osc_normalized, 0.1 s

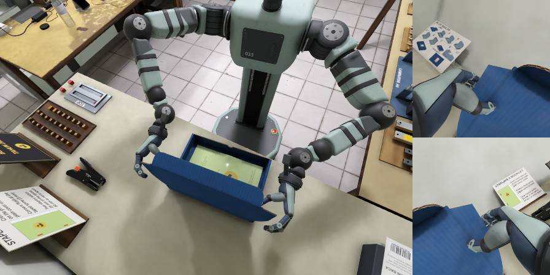R 684 -177 1008, 71 68 -19, 69 -72 0, 42, tips 13 12 104, 17 67 106, 4 66 105, -11 66 102. L 689 171 1007, 70 -69 -18, -70 -71 -1, 41, tips 13 -12 104, 18 -66 105, 3 -67 105, -11 -66 103. Base. Camera 806 97 1606, -42 -24 -87, -38 92 -6

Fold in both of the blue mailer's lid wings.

[-0.013, 0.002, 0.000, 0.004, -0.005, -0.097, 0.15, 0.000, 0.009, 0.000, 0.000, 0.000, 0.000, 0.000, 0.000, 0.000, 0.000, 0.000, 0.000, -0.009, -0.005, 0.000, 0.000, 0.000, 0.088, 0.30, 0.000, 0.000, 0.000, 0.000, 0.008, 0.000, 0.000, 0.016, -0.003, 0.000, 0.000, 0.000, 0.000, 0.000, 0.000]
